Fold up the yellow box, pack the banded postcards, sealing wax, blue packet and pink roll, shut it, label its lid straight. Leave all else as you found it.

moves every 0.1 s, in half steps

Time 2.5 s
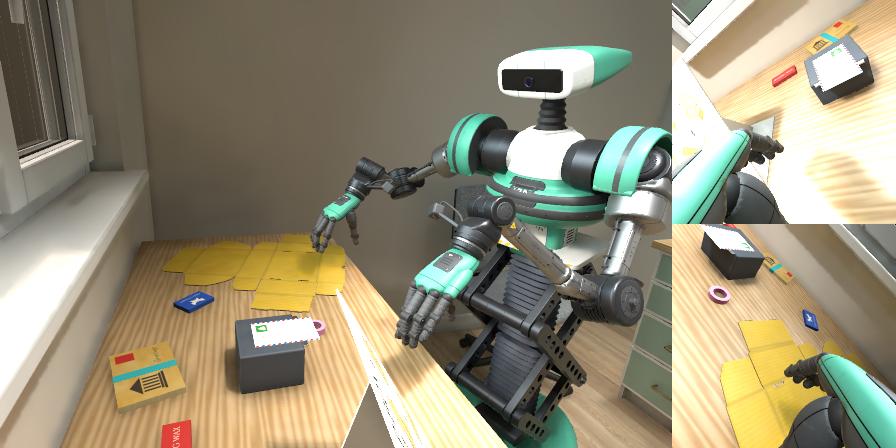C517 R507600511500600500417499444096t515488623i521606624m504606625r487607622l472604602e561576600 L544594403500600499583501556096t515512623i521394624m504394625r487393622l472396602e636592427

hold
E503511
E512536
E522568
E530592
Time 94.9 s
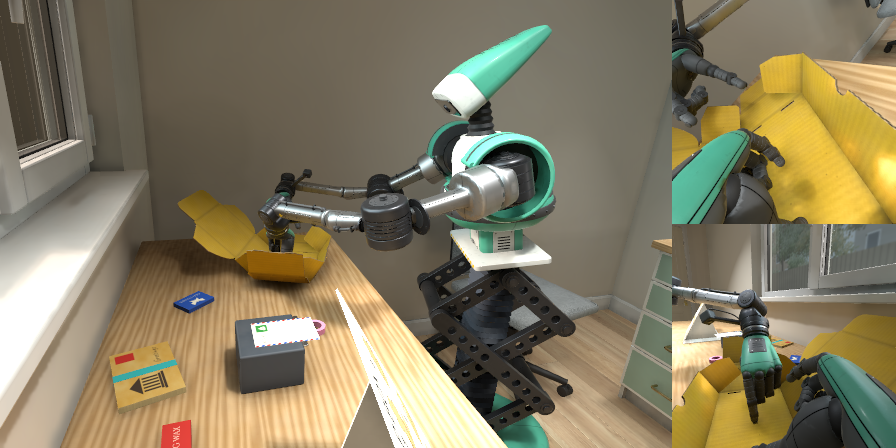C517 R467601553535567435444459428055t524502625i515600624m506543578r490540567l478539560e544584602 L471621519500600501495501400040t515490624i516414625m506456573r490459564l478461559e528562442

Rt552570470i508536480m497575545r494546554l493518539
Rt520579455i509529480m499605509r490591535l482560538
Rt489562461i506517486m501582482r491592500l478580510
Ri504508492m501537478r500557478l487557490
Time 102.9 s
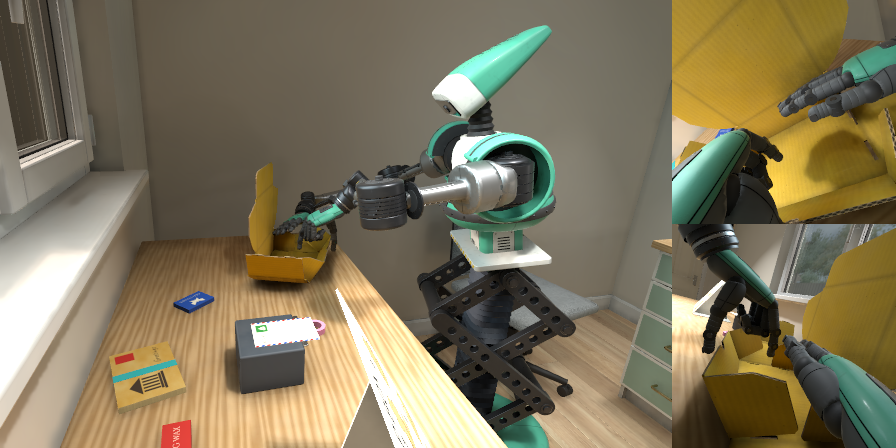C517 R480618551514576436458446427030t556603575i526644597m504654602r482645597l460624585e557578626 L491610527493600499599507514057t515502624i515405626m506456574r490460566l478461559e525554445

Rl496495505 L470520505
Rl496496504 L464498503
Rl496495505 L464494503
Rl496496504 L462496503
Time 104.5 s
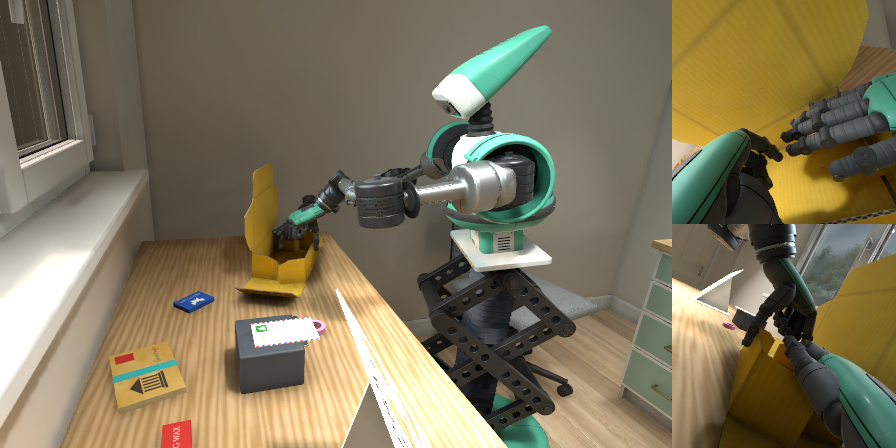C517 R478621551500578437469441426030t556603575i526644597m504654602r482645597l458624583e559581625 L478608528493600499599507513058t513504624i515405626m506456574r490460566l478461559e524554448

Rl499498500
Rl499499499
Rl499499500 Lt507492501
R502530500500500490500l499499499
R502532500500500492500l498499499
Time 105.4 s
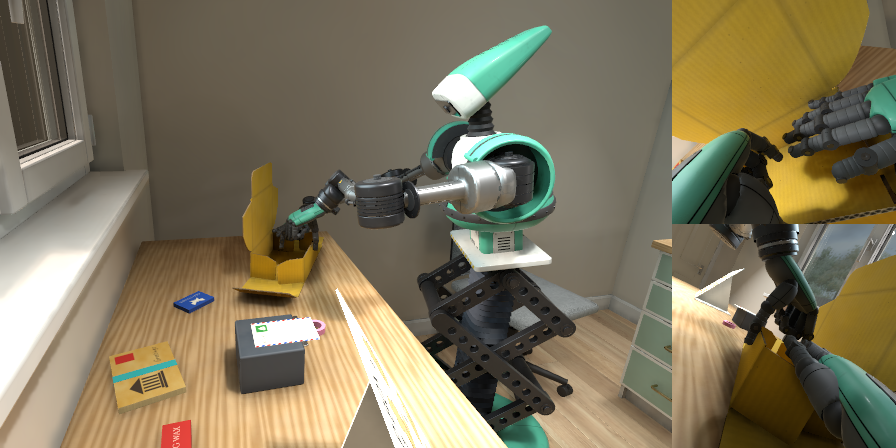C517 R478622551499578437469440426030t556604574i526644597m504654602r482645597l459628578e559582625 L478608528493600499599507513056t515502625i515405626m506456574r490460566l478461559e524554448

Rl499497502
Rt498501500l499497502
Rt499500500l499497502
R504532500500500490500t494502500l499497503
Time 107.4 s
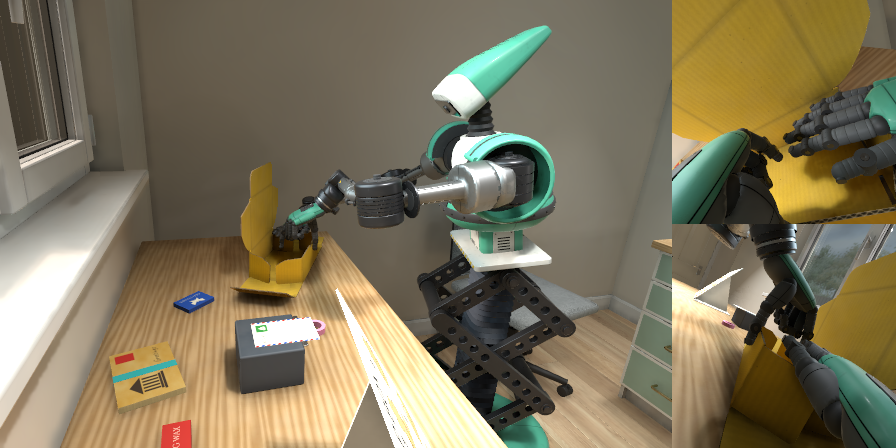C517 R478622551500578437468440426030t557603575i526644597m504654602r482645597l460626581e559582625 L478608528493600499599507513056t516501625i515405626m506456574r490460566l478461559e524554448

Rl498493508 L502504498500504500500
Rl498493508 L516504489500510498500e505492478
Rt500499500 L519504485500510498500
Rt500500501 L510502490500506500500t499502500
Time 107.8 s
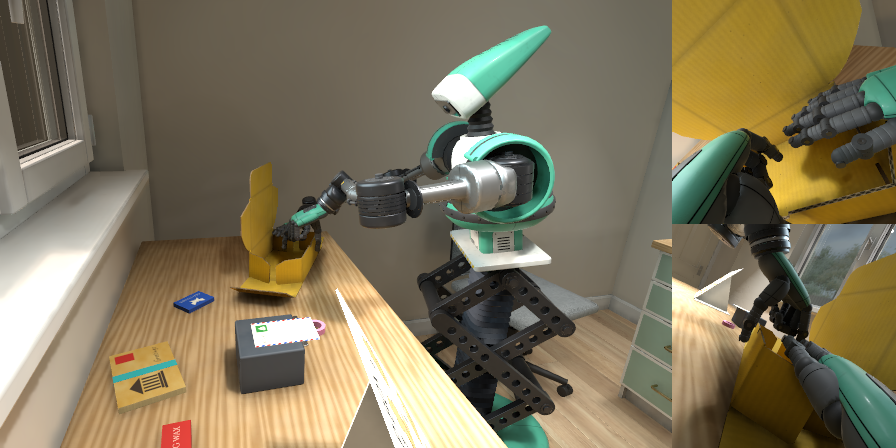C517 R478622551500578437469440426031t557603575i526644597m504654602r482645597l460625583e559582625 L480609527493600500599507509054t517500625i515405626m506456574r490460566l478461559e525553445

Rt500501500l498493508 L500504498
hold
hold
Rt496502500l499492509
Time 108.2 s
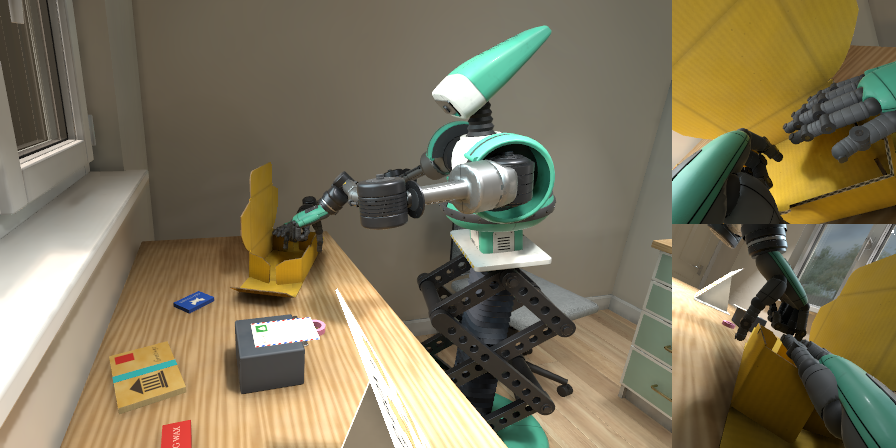C517 R478622551500578437469440426031t558603574i526644597m504654602r482645597l460625583e559582625 L481609526493600500599507507056t516502625i515405626m506456574r490460566l478461559e525553444

Rt494502500 L498478498t499503500i500496500
Rl499491509 L504436496500502498500
Rl499491509 L507416474504508496500
Rt500500501l499492509 L506430438510518492500e537468411
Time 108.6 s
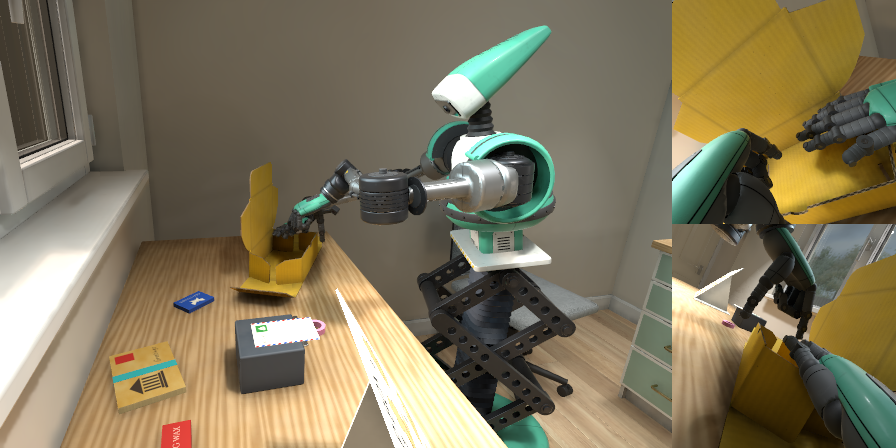C517 R478622551499578437469440426030t554604574i526644597m504654602r482645597l460622586e559582625 L483598524493600501600507505061t515505625i515401625m506456574r490460566l478461559e526549441

Rt497501500l499491509 L499458406518526489500e564480378
Rt498501500l499492509 L490474392522530489500e583492371
Rt502499500l499493508 L474492393522526491500e586504391
Rt505498500 L450508400522518493500e575508419
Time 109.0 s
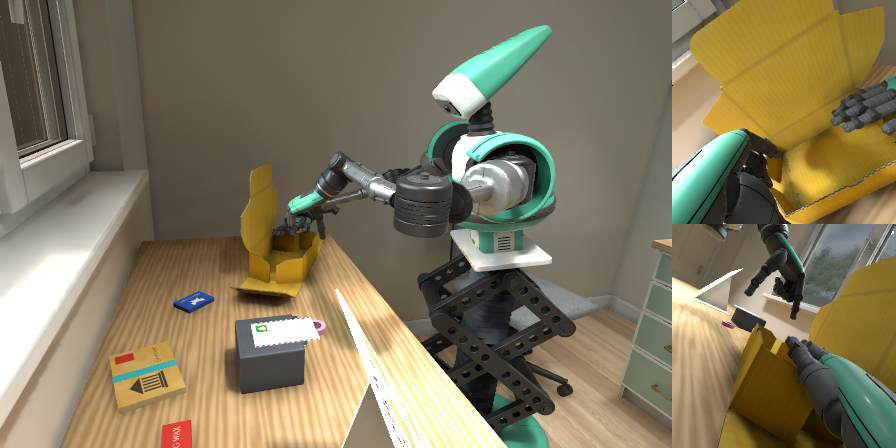C517 R477622551499578437469440426029t553605574i526644597m504654602r482645597l460623585e559581625 L482591505501599514599501487061t515505625i515401626m506456574r490460566l478461559e541547416

Rl499493507 L433522406522510495500e558508446
R508538500t503499500l499492509 L423528411520506497500e543512464
Rt501500500 L427542425520502497500
Rl499492508 L438568446520498495500
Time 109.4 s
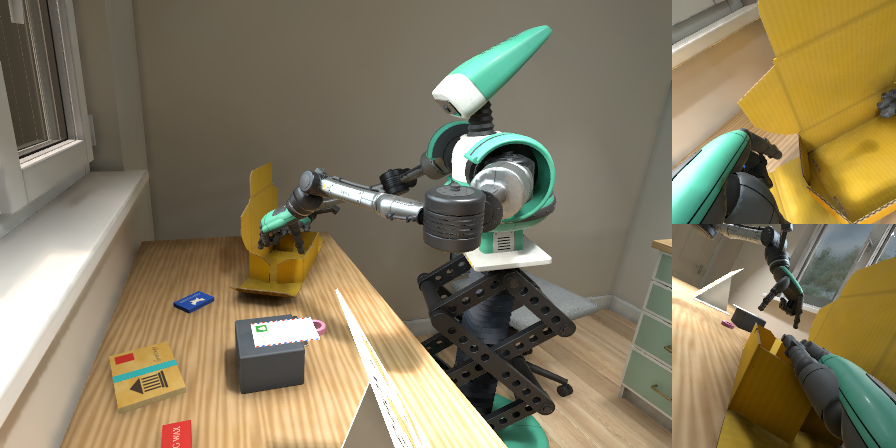C517 R477622551499578437469440426030t558603574i526644597m504654602r482645597l460623585e559581625 L469596487504596529598501482061t515505625i515401626m506456574r490460566l478461559e550549408

L457586478518494495500
Rt501500500 L476582511512494496500
Rl499493507 L494560542
Rt499500500 L504530564500498500500
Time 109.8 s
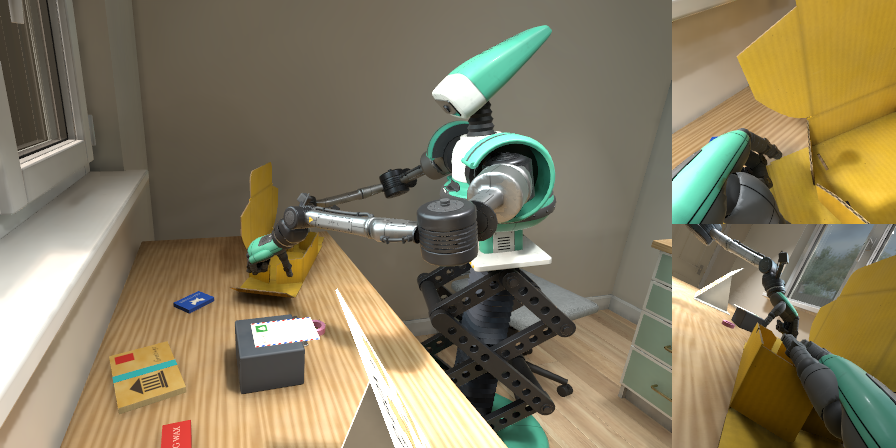C517 R478622551499578437469440426030t558603574i526644597m504654602r482645597l460622586e559581625 L463610486506593537599500484061t515505625i515401626m506456574r490460566l478461559e548556411

Rl499493506 L509510574e471506527
Rt499500500l499494506 L509502576e469502529
Rt500500501l499494506 L507500572
Rt499500501l499493506 L506502570i501501500
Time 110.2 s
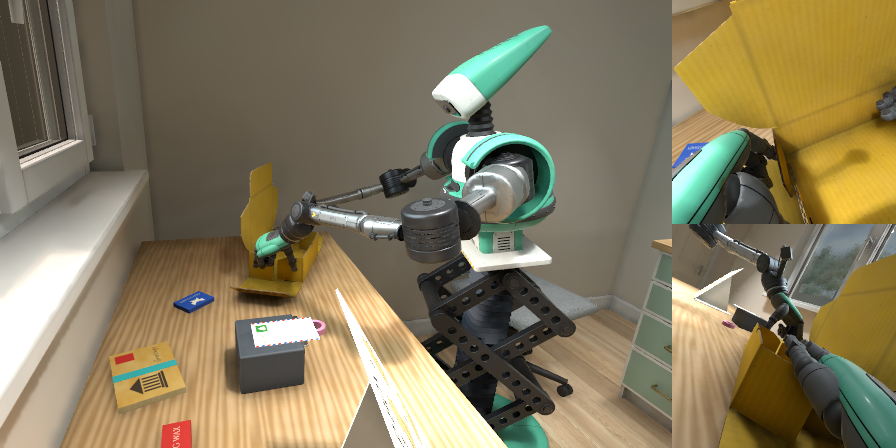C517 R478622551500578437469441426030t556604574i526644597m504654602r482645597l460622586e559581625 L465612501505593537599500486061t512505625i512402625m506456574r490460566l478461559e543557416

Rt500500501l499493507 L508502572t502496501i503505502m500500499r500500499
L508502568t504493502i503508502m500500497r500500497l501500497
L501502534t503495501
Rt501499501 L493502476t502495500i501504500m500500497r500500497
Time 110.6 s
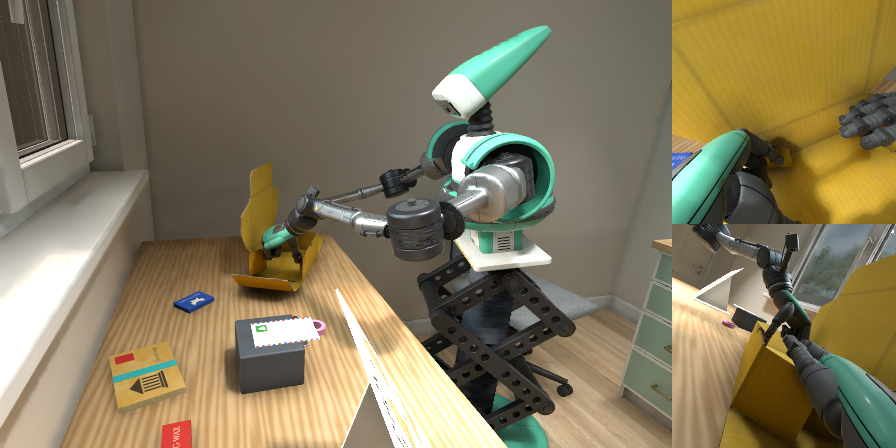C517 R478622551500578437469440426029t555604574i526644597m504654602r482645597l460621586e559582625 L467612513505593537599500485050t514498626i515410627m506456572r490460564l479461557e538559422

L485504430t501497500i500502500m500500497r500500497l501499498
L483504415m500500497r500500497l501499498e535484459
Rt501499500 L483504415t500503500i500497500m500500497r500500497l500500498
Rl499494507 L483502415t500505499i500495499m500500497r500499498l500500498
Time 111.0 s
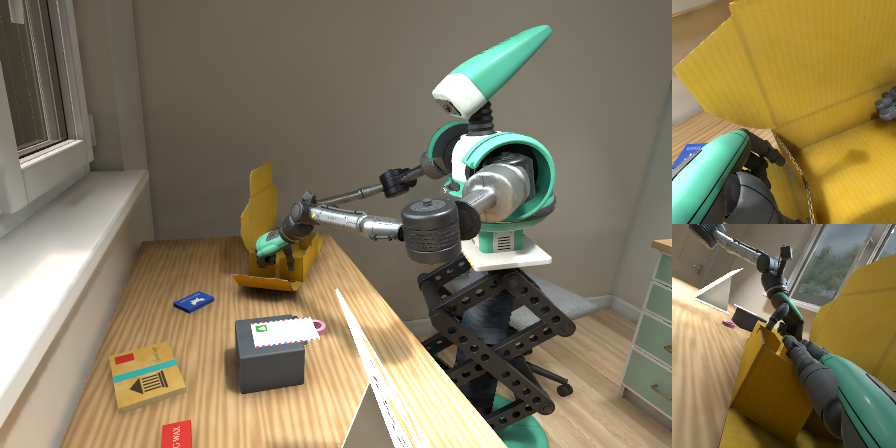C517 R478622551500578437469440426030t556604575i526644597m504654602r482645597l461621586e559581625 L465612500505593537599500485046t515495626i515412627m506456568r490460561l479460555e544556415

L488504432t500510498i500490498m500500506r499499505l500501505
Rt499500500l498495506 L491502466m500500506r499499505
Rt502499500l498495506 Lm500500506
Rt503499500 Lr500500502
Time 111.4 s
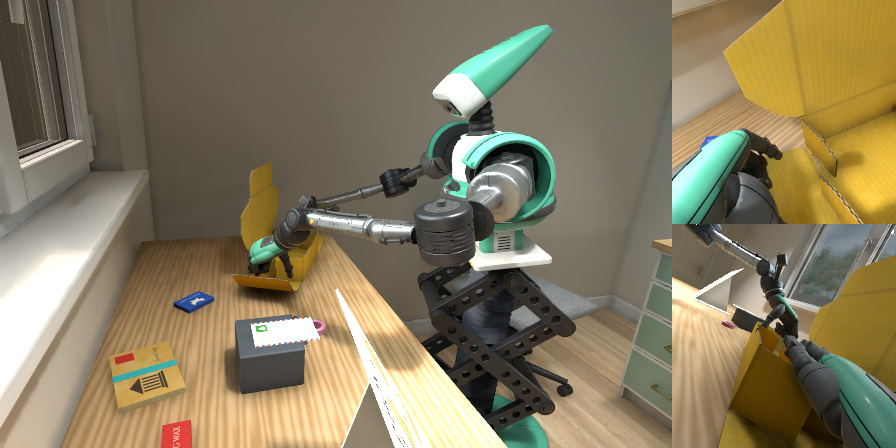C517 R478622551499578437469440426030t555603574i526644597m504654602r482645597l460625583e559581625 L464612489505593537599500485061t515505624i515401626m506457573r490459565l479461559e548556411

Rt504499500l498494506
Rt503499500 L496502500
Rt499500500l499493508 L494488486500502500500t500494500i500505500
Rt497501500l499492509 L489462460500508502500t500491499i500511496
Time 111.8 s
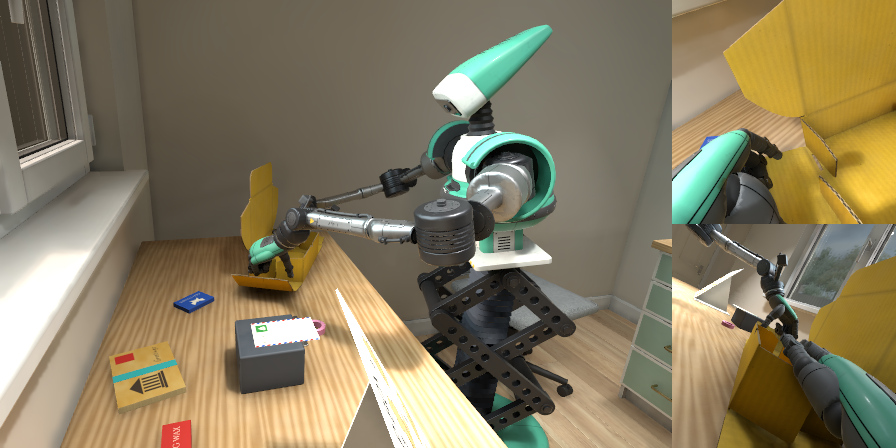C517 R477622551499578437469440426031t559603574i526644597m504654602r482645597l460625583e559581625 L464611488505593537599500485059t515504624i515403626m506457574r490460566l479461559e548555411

Rt499501500 L484452449498516508500t500488493i500511494
Rt495502500 L482466457496524512500t500488486i500511487
Rt498501500l498492508 L485484473496530514500t501489484i501510485
Rt498501500l499493507 L485492481497534516500t500495491i500504492
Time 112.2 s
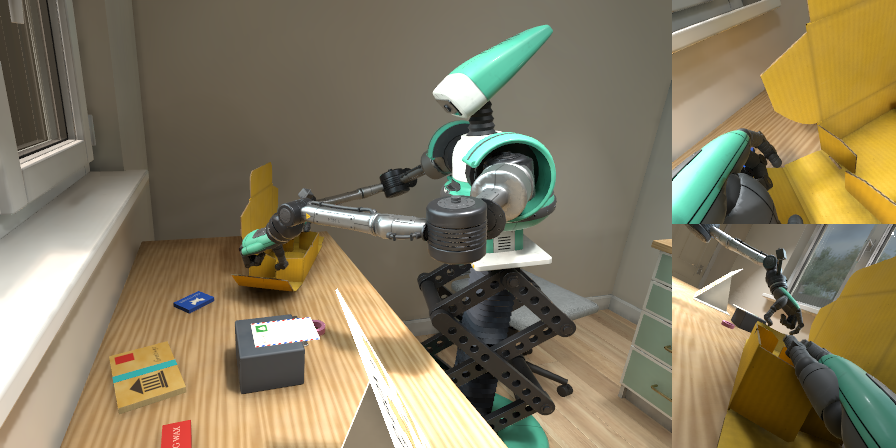C517 R477622551499578437469440426029t555604574i526644597m504654602r482645597l460624584e559581625 L462604480504594535596506473036t515489614i515418615m506457574r490460566l479461559e552553408

Rl499492508 L485494481497534516500t500497496i500502497
Rl499493507 L485496481495534516500t500496499i500502501m500500499
Rt501499501l499491508 L485496483495534516500t500498498i500501498m500500501
Rl499493506 L485496485495534516500t500498499i500502499m500499500
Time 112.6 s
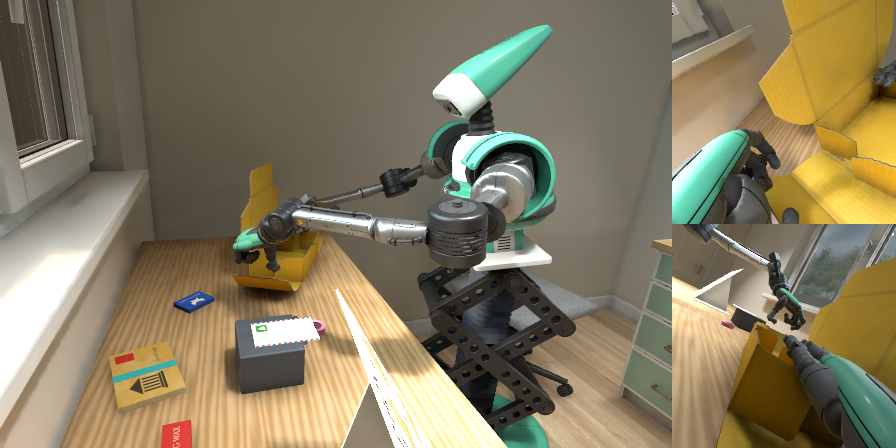C517 R477621551498578437470440426029t555604574i526644597m504654602r482645597l460623585e559581625 L459602475500595531584517448028t516483608i516423609m506457574r490460566l479461559e552555408

Rl499492507 L485496483497534516500t501495499i501505498m500500497r500500497l500500498e496506504
Rl499493506 L487498482497534516500t500501500i500500499m499500500r500500501l500500501
Rl498494504 L489500482497534514500m500500501r500500501l500500501
Rl498495504 L491502482497536514500t500503500
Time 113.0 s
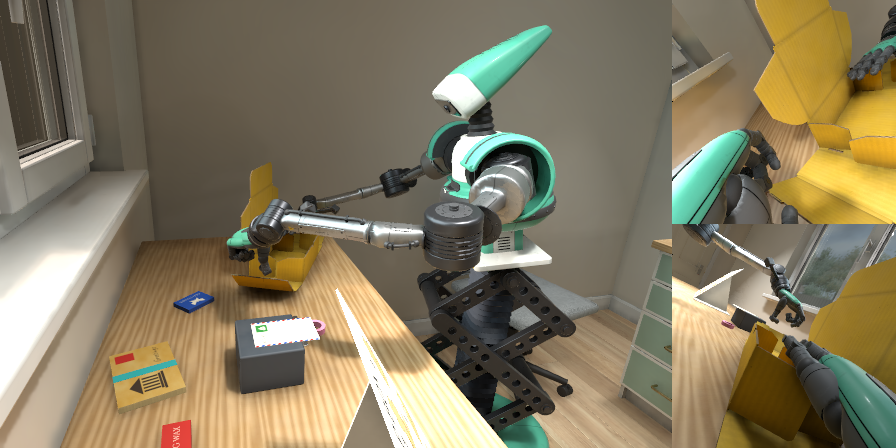C517 R477622551499578437469440426030t556604575i526644597m504654602r482645597l460623585e559581625 L457600471497596529567524429027t516482607i516424608m506456574r490460566l479461560e550557409

Rt499500500l498497502 L491504482498536512500
Rt501499500l498497502 L495506484498536512500
Rt503499500l498497502 L497506484500536510500
Rt504498501l498498502 L499510482500538510500
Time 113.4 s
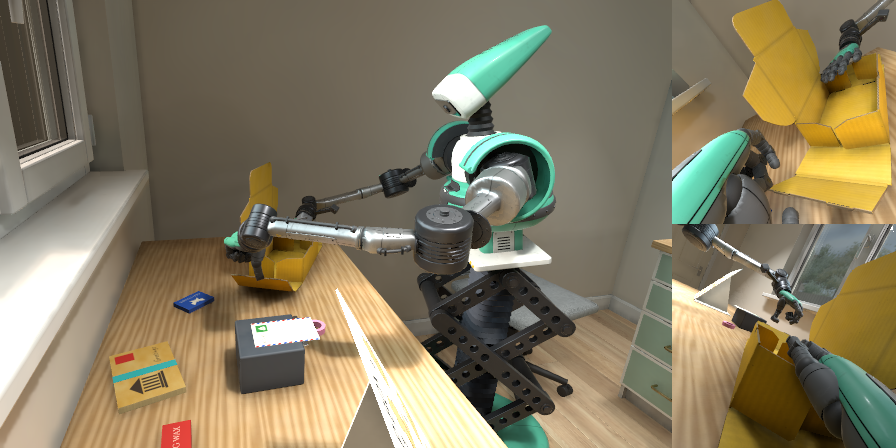C517 R478622551501578437468441426028t552606573i526644597m504654602r482645597l461622584e558581625 L457601468495595529544528415029t516483607i516423608m506456574r490460566l479461560e547559413

Rt504498501l498496504 L499512482500538508500
Rt504497502 L499514482498536508500
Rt505497502l497495506 L499512484498536508500
Rt505497502 L501512484500536508500
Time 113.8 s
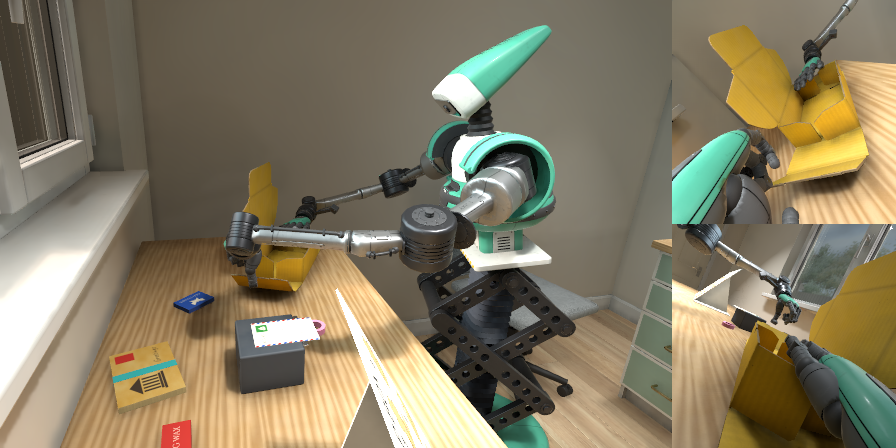C517 R478622551502578437467441426029t553605574i526644597m504654602r482645597l461622584e558581625 L457603464497595530522530407029t516483607i516423608m506456574r490460566l479461560e542561419

Rl496499502 L502510488500530506500
Rt504498501l497497503
Rl497496505 L496502498
hold
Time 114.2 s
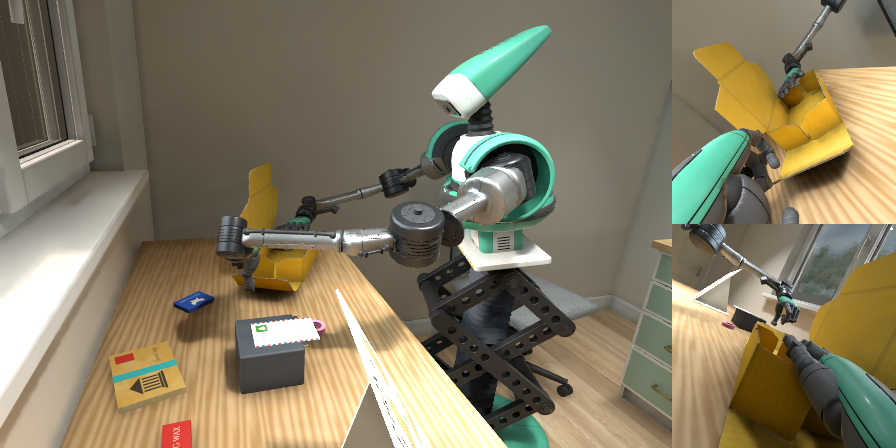C517 R478622551501578437468441426030t556604574i526644597m504654602r482645597l460624583e558581625 L458604462498595531506531405029t516483607i516423608m506456574r490460566l479461560e539561423

Rt503498501
Rt503498501l497494507
Rl498493508 L494510510502502498500
Rt502498501l498492508 L493520526506506500500e487502518
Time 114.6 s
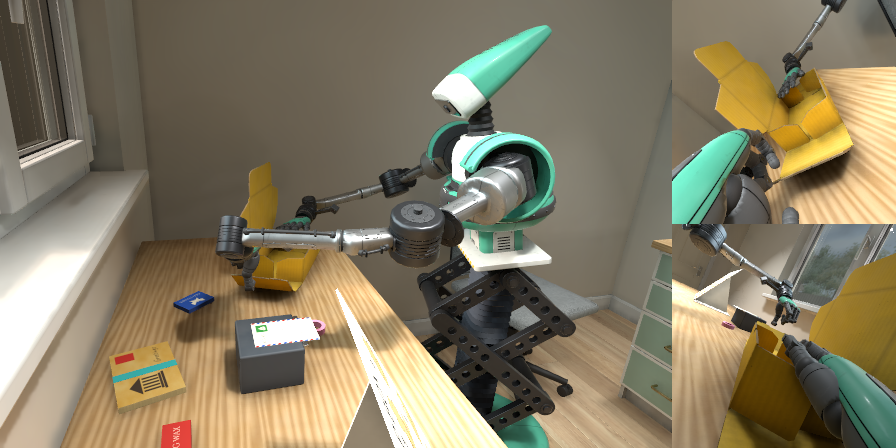C517 R478622551501578437468441426030t557604574i526644597m504654602r482645597l460625583e559581625 L458604462498595531506531405029t516483607i516423608m506456574r490460566l479461560e538561423

Rl498492508 L493532536506508500500
Rl498493507 L495540532
Rt502499501l498493507 L499542530502502500500
Rt503498501 L499536528502502500500
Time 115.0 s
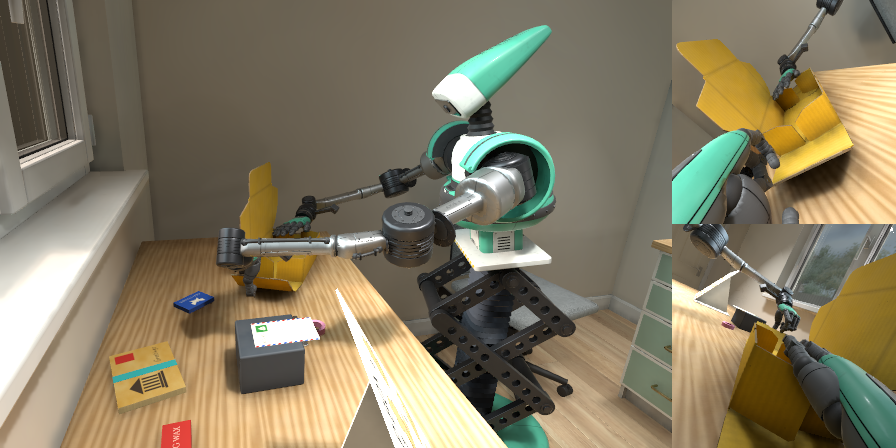C517 R478622551501578437468441426030t556603574i526644597m504654602r482645597l460622586e558581625 L458611469499594534502534406029t516483607i516423608m506456574r490460566l479461560e536564427

Rt502499501 L499524528
L501508526500502500500
L503496526500504500500
Rt501499501 L501492526
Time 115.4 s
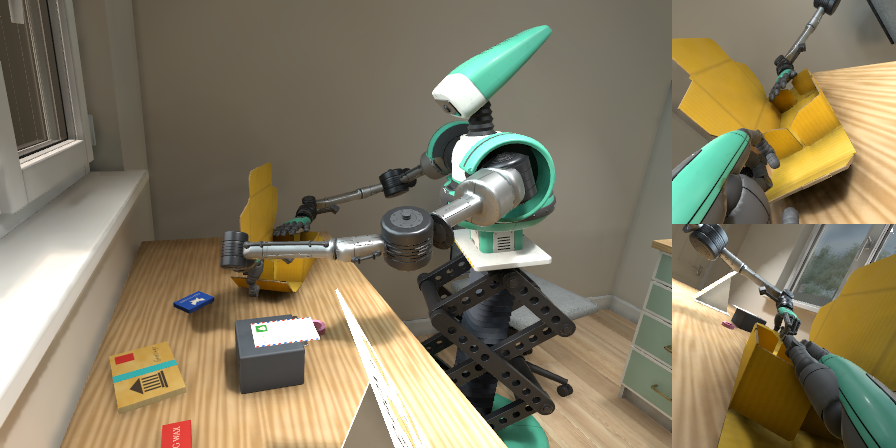C517 R478622551501578437468440426030t557603574i526644597m504654602r482645597l460621587e559581625 L459613474499594534500534406029t516483607i516423608m506456574r490460566l479461560e536565428

Rl498494506 L501484530496504498500
L501470536488506498500
Rl498495506 L503458542482506501500
Rt501499501 L504454544480506501500
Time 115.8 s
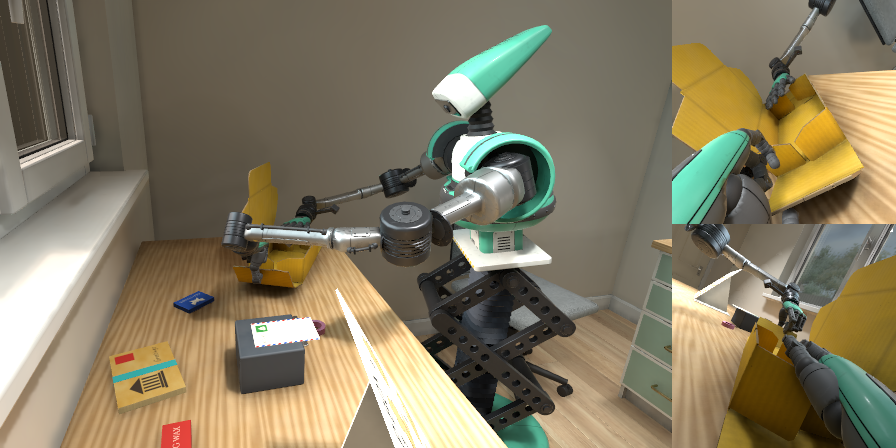C517 R477622551500578437468440426030t556604575i526644597m504654602r482645597l460622586e559581625 L460607482501596528497528404029t516484607i516423608m506456574r490460566l479461560e535562428

Rl498495505 L506454554476508501500
L509452574472512501500e475456525
Rl498495505 L511458592470514501500e469454539
Rl498496505 L513468598472514503500
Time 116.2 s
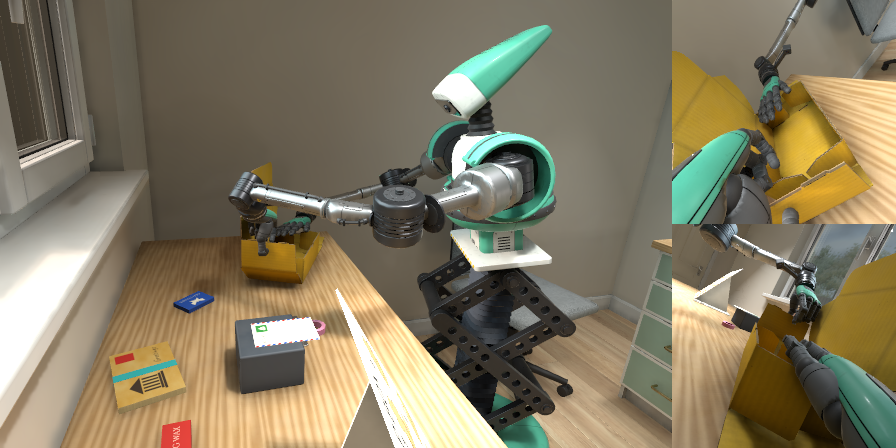C517 R478622551500578437468441426030t555604575i526644597m504654602r482645597l460622586e559581625 L463597495501600509489509401029t516484607i516423608m506456574r490460566l479461560e531554433

Rt501499500 L513486598476510503500
L511496594484504503500
Rl499494506 L509508586492500500500
Rt501500500l499494507 L507514574
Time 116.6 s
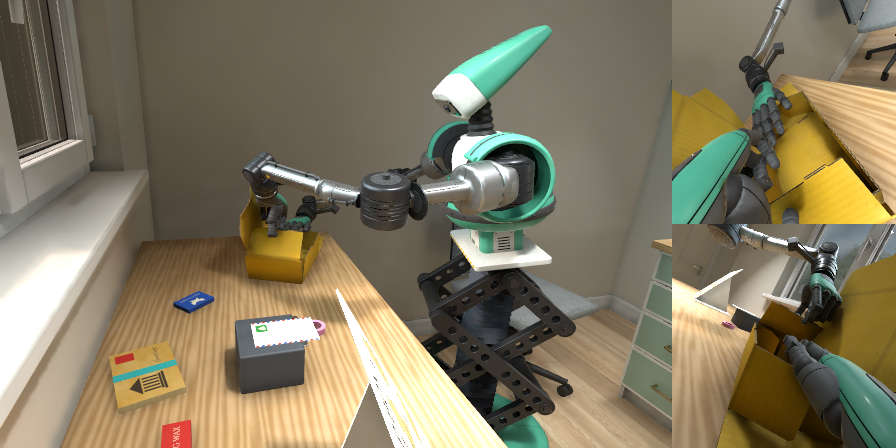C517 R478622551500578437469440426030t555604574i526644597m504654602r482645597l460625583e559581625 L466595513499600497485497401029t516484607i516423608m506456574r490460566l479461560e526552443

Rt502500501l499493508
L494500488e502494490
Rl498492508 L486490448502500500500e509490470
Rt501500500 L484486433e513492464
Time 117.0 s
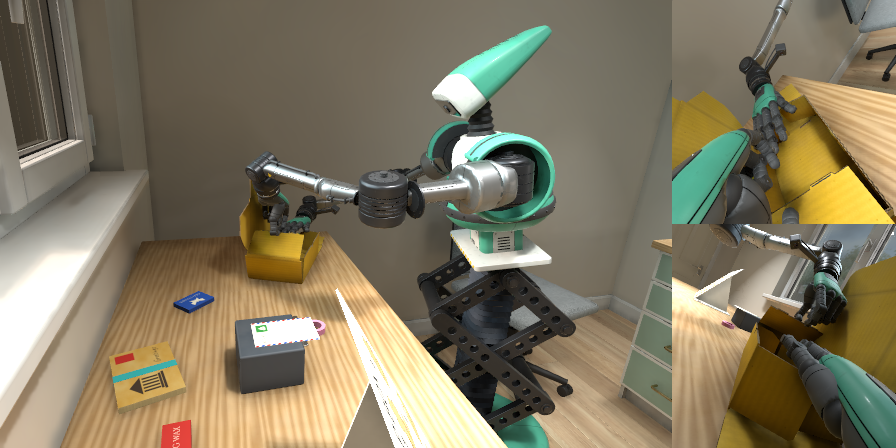C517 R477622551499578437469440426031t558603575i526644597m504654602r482645597l460625583e559581625 L466595513499600497485497401029t516484607i516423608m506456574r490460566l479461560e526551443

Rt498501500 L486492432504500498500e513498466
Rt499501500l498492508 L486502434506500498500
Rl498493506 L486510434508500498500
Rl499493507 L486514434508500498500
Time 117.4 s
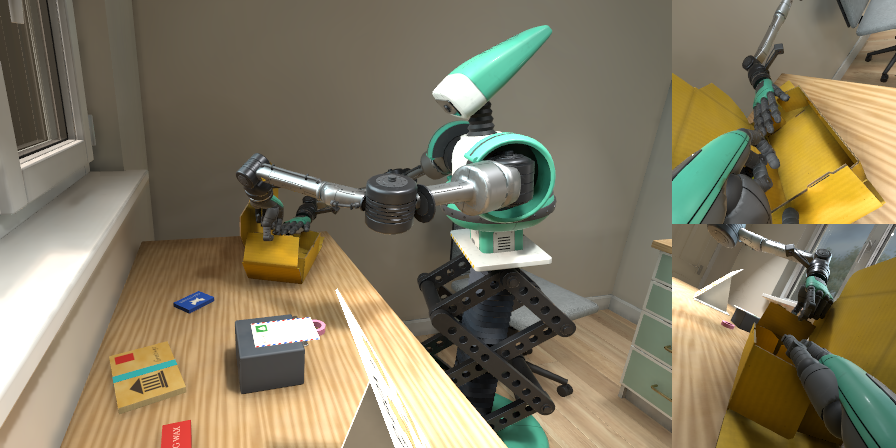C517 R477621551499578437469440426030t557604574i526644597m504654602r482645597l460623585e559581625 L464594502500600500485500401029t516484607i516423608m506456574r490460566l479461560e528552436

Rt499500500l499494506 L486502438512500498500t499500499
Rl499493507 L486476444520500495500
Rt499500500l498493506 L484454447522500495500t500500499
Rl498492506 L482442447516498495500t500501500
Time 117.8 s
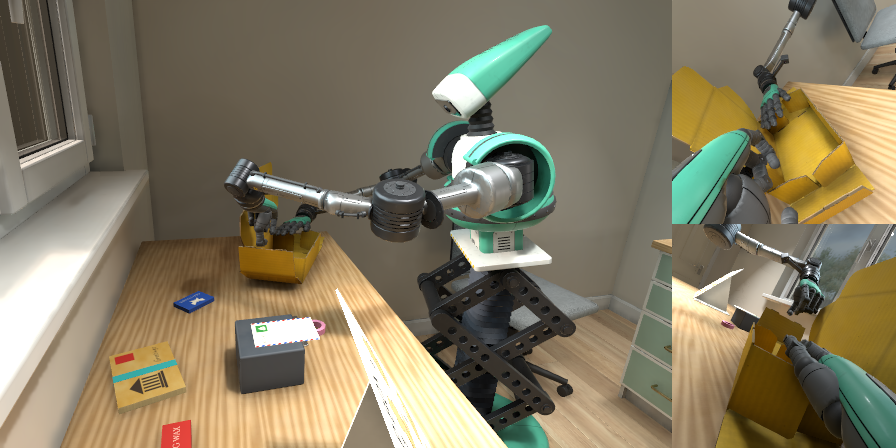C517 R477621551499578437469440426030t555604574i526644597m504654602r482645597l460623585e559581625 L462590488502599513485513402028t515483606i516423608m506456574r490460566l479461560e531553432

Rt499500500l498494505 L476440441510496498500e500470494
Rt499500500l498495503 L474444433504496498500t500501500
Rt500500501l498497502 L476460443500496500500
Rl498497502 L487482470
